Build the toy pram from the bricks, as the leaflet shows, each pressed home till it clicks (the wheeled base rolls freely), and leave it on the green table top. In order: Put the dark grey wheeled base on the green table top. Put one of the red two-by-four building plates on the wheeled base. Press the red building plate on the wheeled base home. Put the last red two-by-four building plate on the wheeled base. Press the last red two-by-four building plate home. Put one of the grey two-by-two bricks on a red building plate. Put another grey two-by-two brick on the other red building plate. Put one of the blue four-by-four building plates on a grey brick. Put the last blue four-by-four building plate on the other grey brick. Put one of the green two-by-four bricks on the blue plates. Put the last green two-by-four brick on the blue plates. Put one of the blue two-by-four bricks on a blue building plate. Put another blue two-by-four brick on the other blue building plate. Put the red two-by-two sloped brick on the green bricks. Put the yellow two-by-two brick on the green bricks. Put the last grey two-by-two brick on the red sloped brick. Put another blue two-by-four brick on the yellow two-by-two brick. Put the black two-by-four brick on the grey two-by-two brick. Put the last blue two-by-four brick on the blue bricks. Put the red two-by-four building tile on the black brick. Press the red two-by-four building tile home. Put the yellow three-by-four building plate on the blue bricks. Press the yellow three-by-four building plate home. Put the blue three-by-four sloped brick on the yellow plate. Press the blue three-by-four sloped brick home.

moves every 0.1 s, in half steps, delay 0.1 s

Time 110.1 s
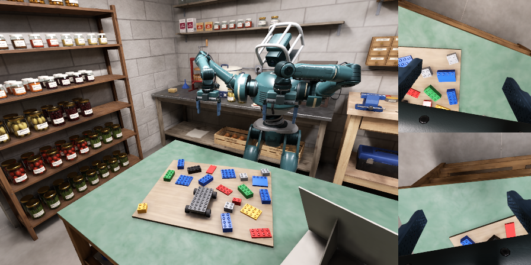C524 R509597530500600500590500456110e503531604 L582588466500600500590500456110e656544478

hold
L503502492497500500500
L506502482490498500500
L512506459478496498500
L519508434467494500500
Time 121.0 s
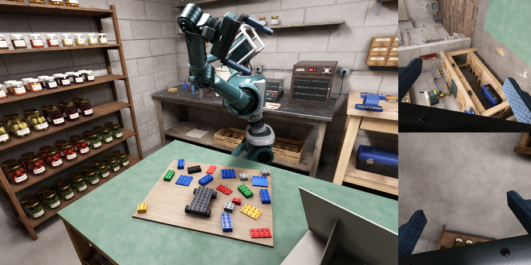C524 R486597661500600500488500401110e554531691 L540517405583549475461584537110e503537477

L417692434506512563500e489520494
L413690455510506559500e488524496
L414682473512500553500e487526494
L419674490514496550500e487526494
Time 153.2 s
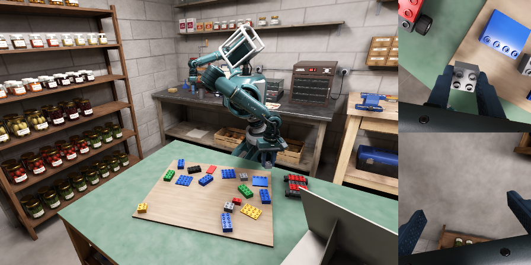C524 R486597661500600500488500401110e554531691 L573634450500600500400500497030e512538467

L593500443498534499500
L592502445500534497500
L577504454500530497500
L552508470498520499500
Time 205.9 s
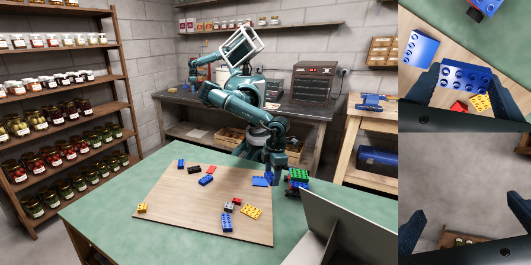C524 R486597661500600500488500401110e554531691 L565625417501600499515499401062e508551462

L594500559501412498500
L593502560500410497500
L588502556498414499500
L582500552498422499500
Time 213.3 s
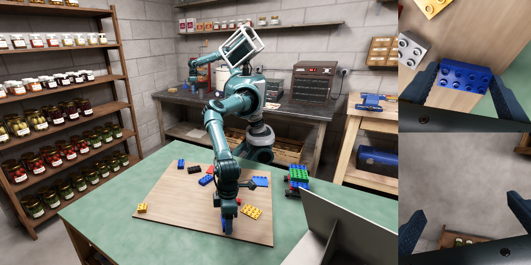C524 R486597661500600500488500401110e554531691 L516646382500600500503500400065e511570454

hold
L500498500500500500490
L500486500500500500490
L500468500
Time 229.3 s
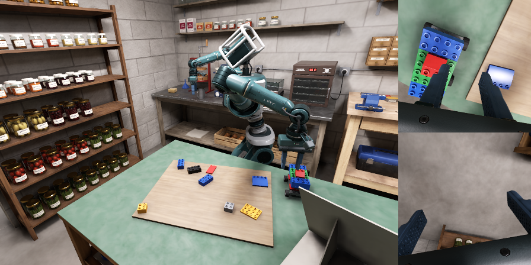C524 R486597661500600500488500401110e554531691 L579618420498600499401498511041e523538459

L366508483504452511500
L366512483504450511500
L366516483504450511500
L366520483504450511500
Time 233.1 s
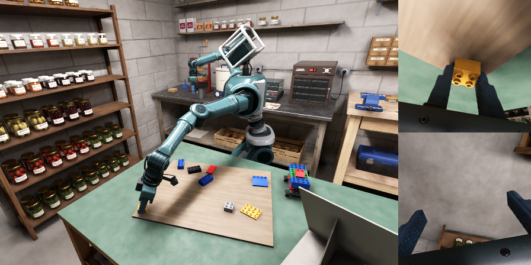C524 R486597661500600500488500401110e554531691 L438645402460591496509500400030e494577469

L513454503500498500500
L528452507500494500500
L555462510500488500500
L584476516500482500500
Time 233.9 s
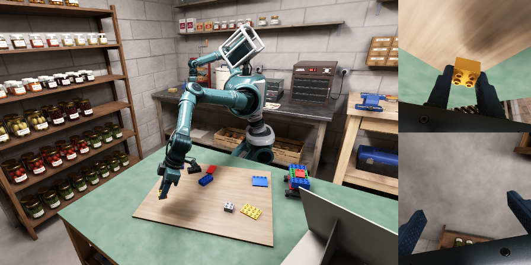C524 R486597661500600500488500401110e554531691 L461631406461591489526500404030e489555482

L632482523501472498500e516446518
L634480521500472497500
L634480521500470497500
L634480521501470498500
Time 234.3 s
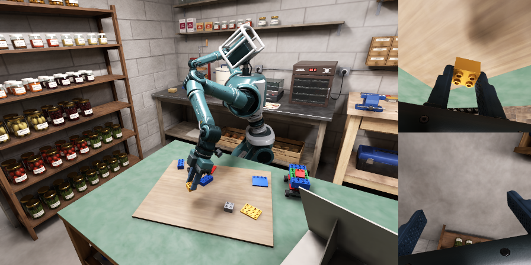C524 R486597661500600500488500401110e554531691 L489627411464591481545499411030e492543487

L634480521500472500500
L635480520500472500500
L635482520501470498500
L635482520500470497500
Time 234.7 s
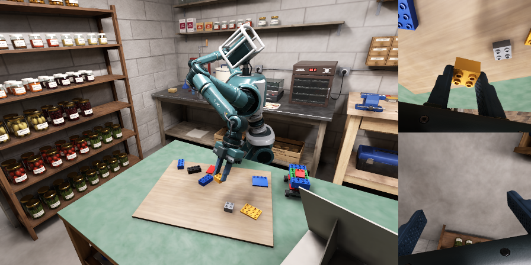C524 R486597661500600500488500401110e554531691 L517622416468591474563499422030e497537485

L634480521500472497500
L634480521500472500500
L635482522500472500500
L636486521500470500500
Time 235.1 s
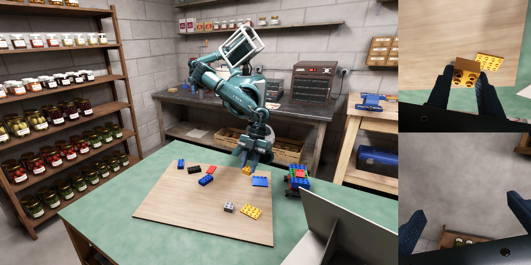C524 R486597661500600500488500401110e554531691 L545618421475591468578499437030e503536478

L634490521500470497500
L634496521500472497500
L631498521498472499500
L624500521500474500500
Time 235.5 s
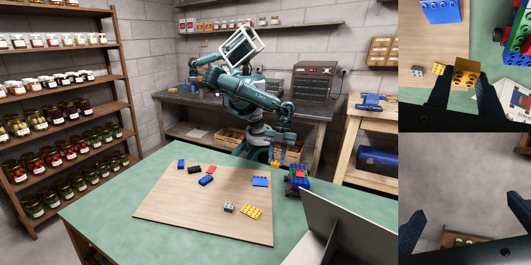C524 R486597661500600500488500401110e554531691 L576616426484591463590498457030e519540460

L599502517500478500500
L570504512501484498500
L539514505500490497500
L516528502
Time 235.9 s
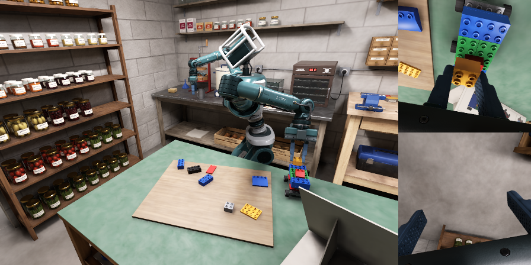C524 R486597661500600500488500401110e554531691 L594616429488591461595499469030e528545453

L504532501
L500528500
L500518500
hold
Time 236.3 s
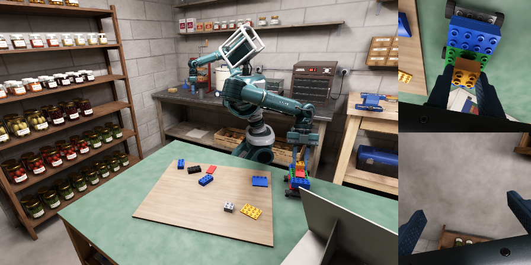C524 R486597661500600500488500401110e554531691 L596622430490591461596498471030e531547451

hold
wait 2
L498504499502500501500
L498506499
L500508500
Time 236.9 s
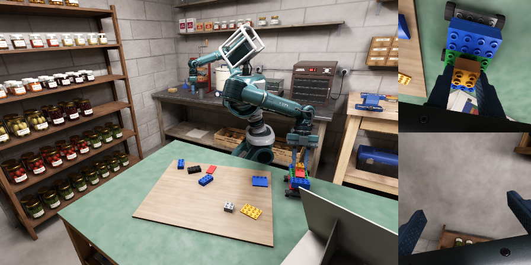C524 R486597661500600500488500401110e554531691 L596623429490592461596498471030e531547450

L501506498
L500506497
L501506498
L504506498
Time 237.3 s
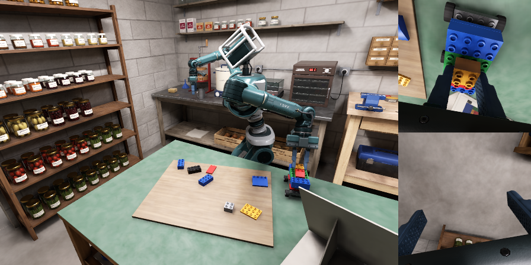C524 R486597661500600500488500401110e554531691 L596624429489592461596499471030e531548450

hold
hold
hold
L500510500
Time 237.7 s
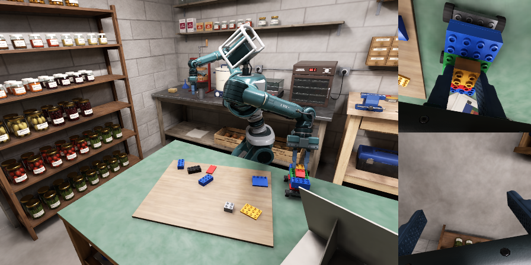C524 R486597661500600500488500401110e554531691 L596625429489592461596499471030e532548450

L498516499
L498518499
L498520499502498501500
hold
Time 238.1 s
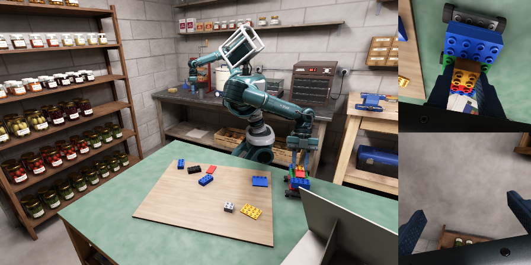C524 R486597662500600500488500401110e554531691 L596626429489591461596498471030e532549450

hold
L498520499503500500500
hold
hold
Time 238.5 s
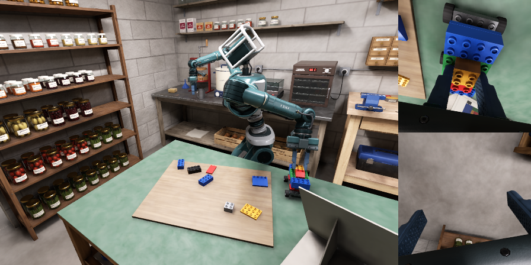C524 R486597662500600500488500401110e554531691 L596626429489591461596499471030e532549449

L499510502
L500502503501500498511
L500500500
hold
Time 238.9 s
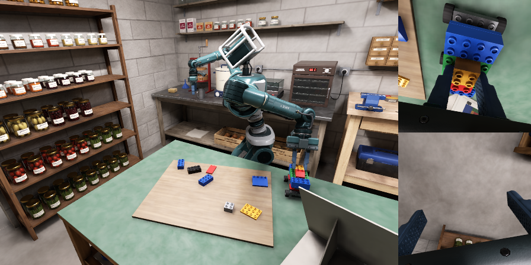C524 R486597661500600500488500401110e554531691 L596626429489592461596499471035e532549450

hold
L500496500
L500482500
L497466500
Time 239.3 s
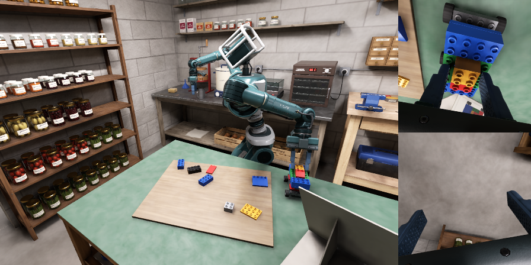C524 R486597661500600500488500401110e554531691 L596625429490592461596499471041e532548450

L487460494501500498500
L469464488504502498500
L440480476510502497500
L416494467514504496500
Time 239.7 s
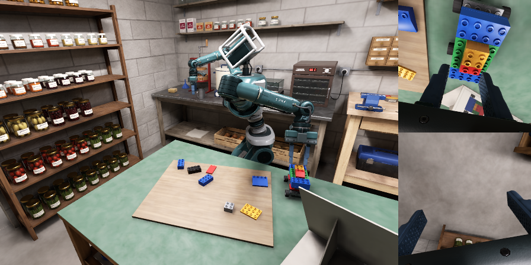C524 R486597661500600500488500401110e554531691 L592618427490592463595498470041e527545453

L396500461517504495500
L388502458518504494500
L385510455518506494500
L385522455518506494500
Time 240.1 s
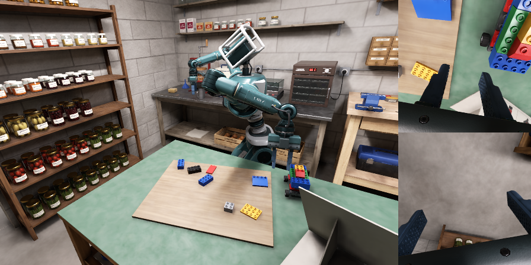C524 R486597661500600500488500401110e554531691 L570618419494596474595498468041e512541464

L384538457517504495500
L382550456517504495500
L384556457518504496500
L387556457518504496500
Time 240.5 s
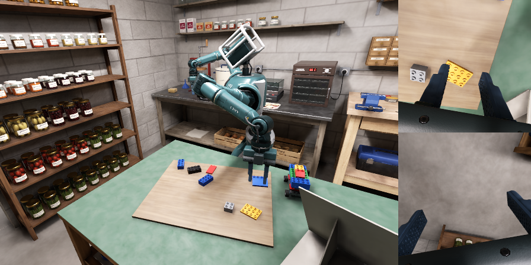C524 R486597661500600500488500401110e554531691 L546626409497599486593498464041e502546470

L395552458517504495500
L409544464514504496500
L434532474510502497500
L460520483506500499500
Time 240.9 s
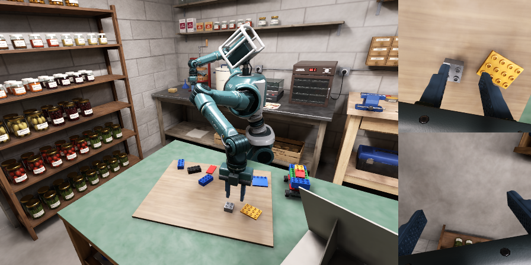C524 R486597661500600500488500401110e554531691 L525637401500600498592499461041e499555468

L481508492
hold
hold
hold
L501506498
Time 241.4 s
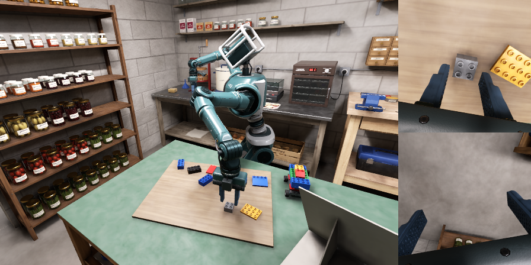C524 R486597661500600500488500401110e554531691 L521638400500600500592500461041e499558467

L501514498500498500500
L500526500
L500530500
L502526501
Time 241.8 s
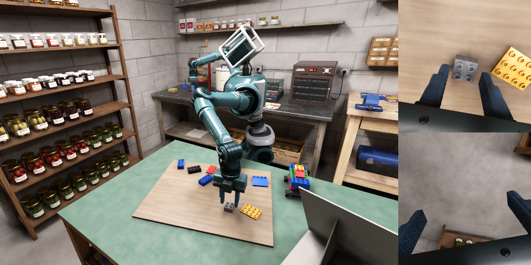C524 R486597661500600500488500401110e554531691 L521641399500600500593500462041e499560466

L500518500500500500479
L500508500
hold
hold
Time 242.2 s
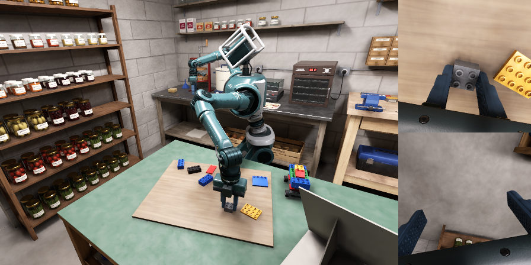C524 R486597661500600500488500401110e554531691 L521645399500600500593500462031e499561466

L500498500500500500490
L500484500500500500490
L502466501
L513450503
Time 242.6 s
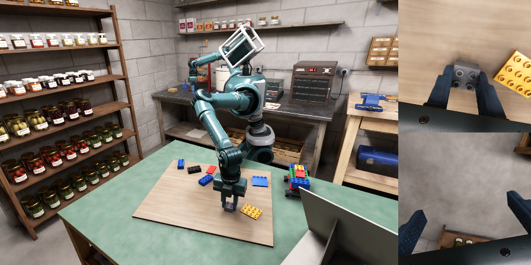C524 R486597661500600500488500401110e554531691 L521644399500600500593500462030e499561466

L526446505
L554450509500498500500
L580456515500496500500
L605458519
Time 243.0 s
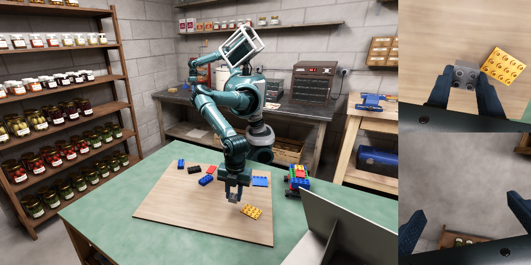C524 R486597661500600500488500401110e554531691 L527633401500600499593500463030e500556467

L618456522501496498500
L625452522501494498500e541476474
L624452524501494498500
L625460525500496500500
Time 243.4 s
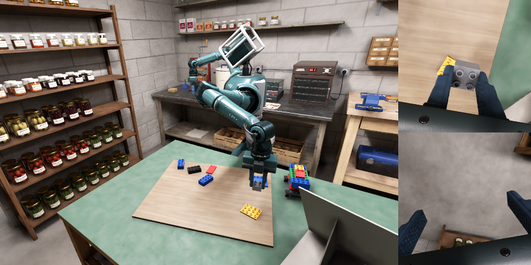C524 R486597661500600500488500401110e554531691 L550624405501600499594499466030e506551463

L624470524501496498500
L621484521501494498500
L613496518
L592502516498496499500
